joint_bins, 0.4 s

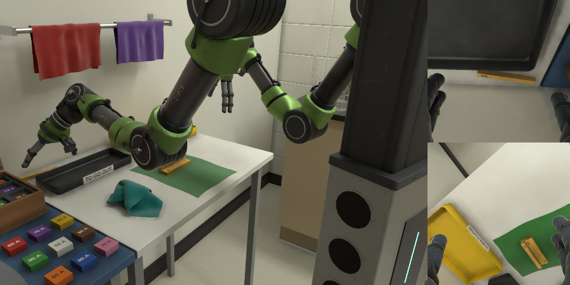R joints -5 21 110 -9 -83 -165, 643 -184 202, 16 6 -98, -97 20 -15, 126, tips 0 -75 146, 12 74 147, -12 74 147. L joints 9 29 73 -41 -76 -75, 738 399 87, 53 8 -84, -19 98 -3, 126, tips 0 75 145, 12 -74 146, -12 -74 146. Torso joints 660. Base. Camera -380 614 549, 74 -56 -37, -60 -80 2

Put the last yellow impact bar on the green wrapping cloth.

128 128 128 128 128 128 255 128 128 128 128 128 128 128 128 128 131 146 86 125 148 145 255 128 128 128 128 128 128 128 128 128 128 128 128 128
